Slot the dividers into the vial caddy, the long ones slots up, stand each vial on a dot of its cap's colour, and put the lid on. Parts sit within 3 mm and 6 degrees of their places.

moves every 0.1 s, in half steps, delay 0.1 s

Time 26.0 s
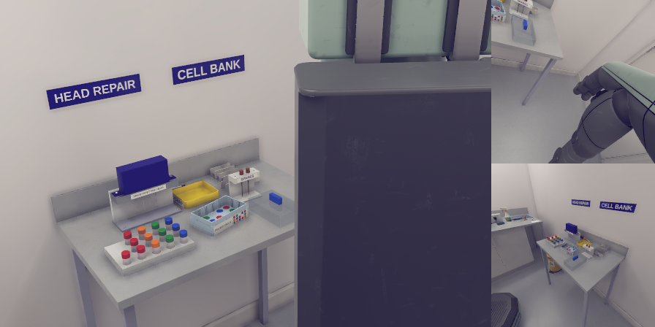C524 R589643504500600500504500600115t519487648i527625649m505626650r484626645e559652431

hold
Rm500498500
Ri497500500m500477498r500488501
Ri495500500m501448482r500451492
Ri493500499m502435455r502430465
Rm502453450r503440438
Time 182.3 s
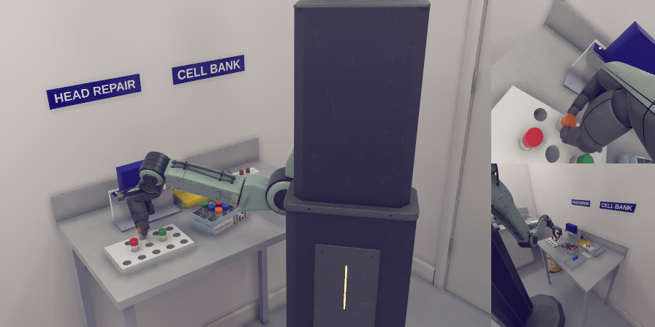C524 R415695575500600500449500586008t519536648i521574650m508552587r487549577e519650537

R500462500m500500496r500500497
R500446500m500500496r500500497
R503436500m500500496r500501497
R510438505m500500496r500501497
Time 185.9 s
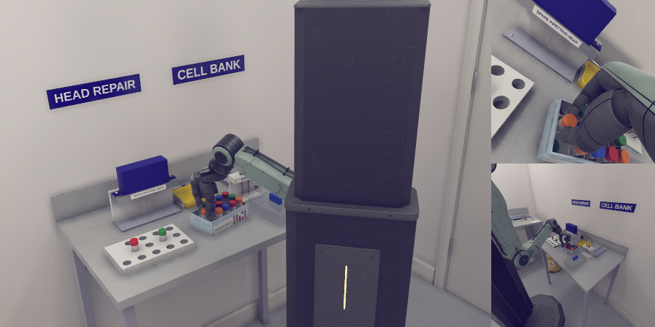C524 R460693596499600500445499584010t519536648i521575650m508554576r487551568e554659533

Rt500499500i500501500
Rt500497500i499503500
Rt501493500i499508500m500499503r500499503
Rt501490500i499511500m500500505r500498507
Rt500492500i499509500m500497507r500497508
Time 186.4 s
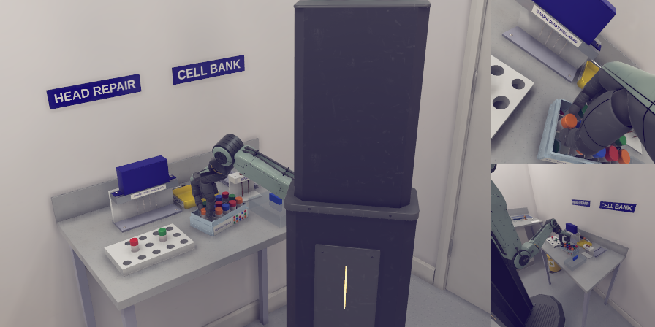C524 R460693596499600500446499584018t519530648i520580650m508553577r487551569e554659533

Rm500499509r500498508
Ri500502500m500500507
R500496500m500501506r500500503
R500486500i500501500m500500503
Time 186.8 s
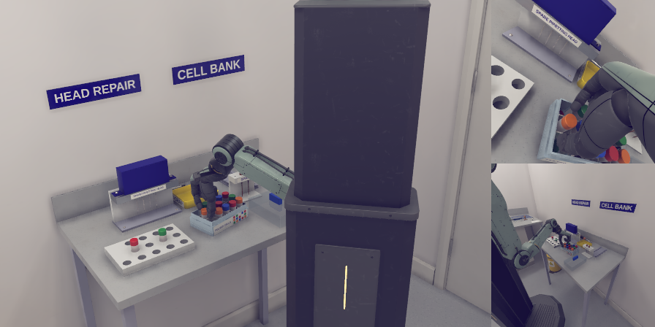C524 R460693596499600500446499584027t519524648i520588650m508552587r487548578e554659533

R500474500m500500502r500500501
R499466498500498500500
R491472492499492498500
R477486480499480498500
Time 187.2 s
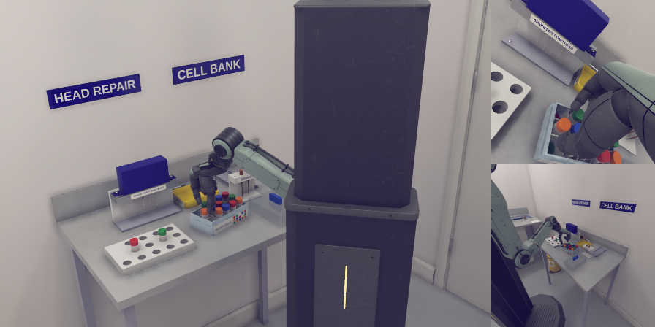C524 R460687595499600500444499583028t519524648i520589650m508552589r487548579e553659534

R461496467500464500500
R444498456500450500500
R434500448500442500500
R430500444500436500500
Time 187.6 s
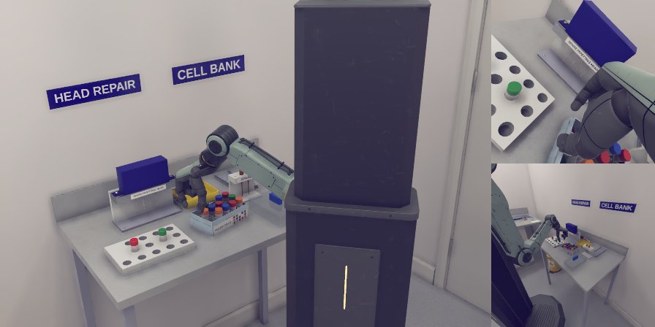C524 R450686587500600500422500563028t519524648i520589650m508552589r487548579e550658535

R432500443500436500500
R434500446498440501500
R444502453498448501500
R458508467498462501500
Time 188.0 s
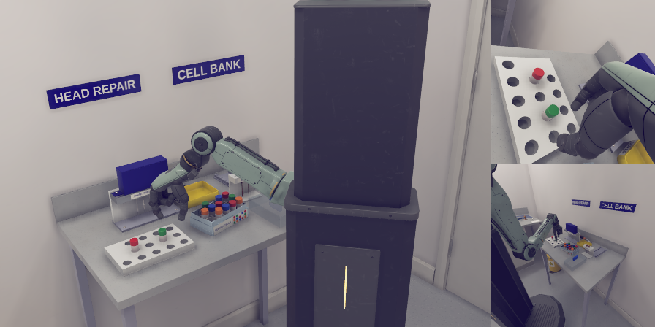C524 R436686575501600501402501521028t519524648i520589650m508552589r487548579e541657539

R476514481498476501500
R491518492
R499516498498498501500
hold
